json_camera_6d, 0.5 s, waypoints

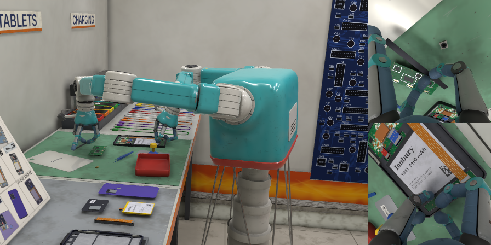R -102 71 1641, -41 88 24, 91 41 6, 5, tips 0 1 122, 19 0 91, 0 19 91, -19 0 91. L -359 76 1530, -4 97 25, -96 -11 27, 3, tips 0 9 112, 90 0 114, 0 -8 112, -90 0 113. Base. Camera 1303, 4 -97 -25
{"right": {"position": [-0.102, 0.071, 1.641], "rotation": [0.046, -0.247, 0.968, 0.911, 0.409, 0.061], "gripper": 0.005, "thumb": [0.000, 0.001, 0.122], "index": [0.019, 0.000, 0.091], "middle": [0.000, 0.019, 0.091], "ring": [-0.019, 0.000, 0.091]}, "left": {"position": [-0.359, 0.076, 1.530], "rotation": [-0.286, 0.228, -0.931, -0.958, -0.107, 0.268], "gripper": 0.003, "thumb": [0.000, 0.009, 0.112], "index": [0.090, 0.000, 0.114], "middle": [0.000, -0.008, 0.112], "ring": [-0.090, 0.000, 0.113]}, "base": [0.000, 0.000, 0.000]}

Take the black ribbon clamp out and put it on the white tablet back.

{"right": {"position": [-0.100, 0.087, 1.646], "rotation": [0.043, -0.251, 0.967, 0.920, 0.388, 0.059], "gripper": 0.006, "thumb": [0.000, 0.000, 0.123], "index": [0.019, 0.000, 0.092], "middle": [0.000, 0.020, 0.091], "ring": [-0.019, 0.000, 0.092]}, "left": {"position": [-0.398, 0.105, 1.493], "rotation": [-0.368, 0.216, -0.904, -0.929, -0.124, 0.348], "gripper": 0.000, "thumb": [0.000, 0.006, 0.110], "index": [0.092, 0.000, 0.112], "middle": [0.000, -0.004, 0.110], "ring": [-0.090, 0.000, 0.113]}, "base": [0.000, 0.000, 0.000]}
